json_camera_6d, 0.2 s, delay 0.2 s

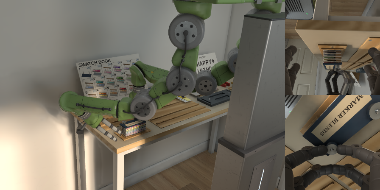R -24 112 1433, -3 89 45, -99 -7 7, 13, tips 18 -15 130, 18 14 131, -18 5 129, -18 -5 129. L -155 154 1297, 54 50 68, -60 -33 73, 126, tips 18 72 147, 18 -72 147, -18 -71 147, -18 71 147. Base. Camera 711, 4 -92 -39
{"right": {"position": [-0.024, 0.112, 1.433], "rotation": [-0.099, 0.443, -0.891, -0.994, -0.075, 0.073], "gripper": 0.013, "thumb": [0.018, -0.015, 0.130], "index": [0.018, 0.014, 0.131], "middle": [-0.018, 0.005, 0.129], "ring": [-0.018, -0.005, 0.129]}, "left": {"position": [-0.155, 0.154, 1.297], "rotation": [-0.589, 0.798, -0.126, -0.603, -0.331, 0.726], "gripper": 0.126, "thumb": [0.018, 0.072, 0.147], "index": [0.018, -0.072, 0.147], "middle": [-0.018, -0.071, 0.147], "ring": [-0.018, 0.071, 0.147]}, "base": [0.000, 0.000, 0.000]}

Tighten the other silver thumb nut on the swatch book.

{"right": {"position": [-0.026, 0.112, 1.434], "rotation": [0.044, 0.452, -0.891, -0.998, -0.019, -0.059], "gripper": 0.000, "thumb": [0.018, 0.001, 0.120], "index": [0.015, -0.009, 0.115], "middle": [-0.018, -0.015, 0.115], "ring": [-0.018, 0.015, 0.115]}, "left": {"position": [-0.155, 0.154, 1.297], "rotation": [-0.589, 0.799, -0.125, -0.603, -0.331, 0.726], "gripper": 0.126, "thumb": [0.018, 0.072, 0.147], "index": [0.018, -0.072, 0.147], "middle": [-0.018, -0.071, 0.147], "ring": [-0.018, 0.071, 0.147]}, "base": [0.000, 0.000, 0.000]}
